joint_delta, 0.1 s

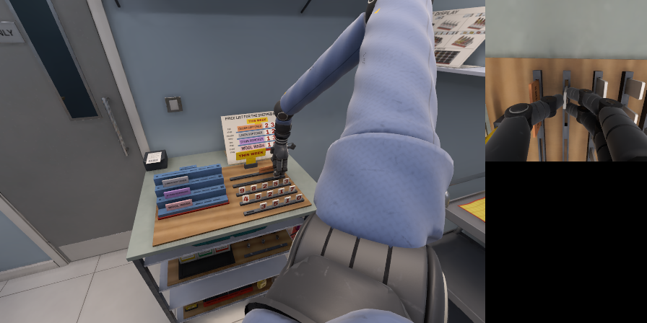R joints -13 126 -35 105 -34 22 -34, 467 -827 912, 1 0 -100, -80 60 -1, 0, tips 0 -14 176, 15 9 177, -15 9 177. Torso joints 681. Base. Head -51 33. Camera 109 -79 1516, 52 -65 -56, -78 -62 0

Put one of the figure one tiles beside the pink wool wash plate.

R519517495509494513503499t500509497i500493497m500492496
